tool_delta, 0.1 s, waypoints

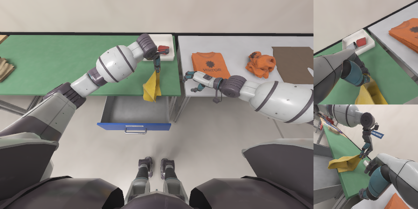R 214 569 435, -30 90 31, -64 -43 64, 60, tips 21 18 153, 30 98 154, 6 99 155. L 8 567 574, 15 98 -14, -3 -14 -99, 0, tips 22 -47 154, 30 -62 155, 6 -61 153. Base. Head 0 63. Camera 1514, 0 89 45, 100 0 0

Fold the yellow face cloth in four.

R500501500500500500501t500500500i500499500m500499500 L499486497491502500501t504463484i498525488m501510496 B500500500
